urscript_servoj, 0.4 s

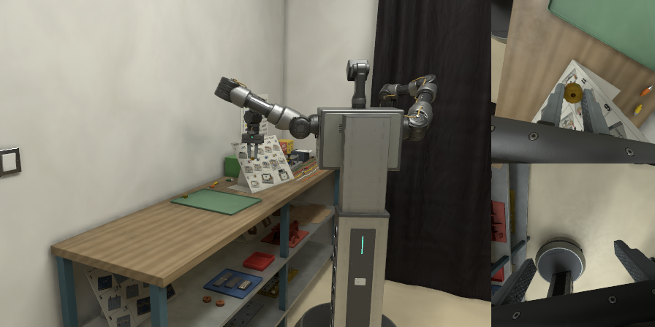R joints 123 28 -121 90 -76 29 148, 568 -272 257, 0 0 -100, 0 -100 0, 110. L joints 4 117 -6 137 -69 16 123, 289 494 207, 0 1 -100, 26 96 1, 25. Torso joints 759. Base. Camera -1828 383 612, 98 7 -20, 7 -100 0
servoj([2.1458, 0.4877, -2.1186, 1.5722, -1.3178, 0.4999, 2.5790]) # right
rq_move(0) # right
servoj([0.0679, 2.0362, -0.1081, 2.3974, -1.2095, 0.2788, 2.1405]) # left
rq_move(198) # left
set_torso([0.759])
set_base([0.000, 0.000, 0.0000])

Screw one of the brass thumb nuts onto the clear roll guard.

servoj([2.1475, 0.4868, -2.1174, 1.5731, -1.3192, 0.5020, 2.5804]) # right
servoj([-0.1212, 2.1226, 0.0737, 2.3852, -1.1168, 0.3206, 2.2021]) # left
rq_move(255) # left
set_base([0.000, 0.000, 0.0001])
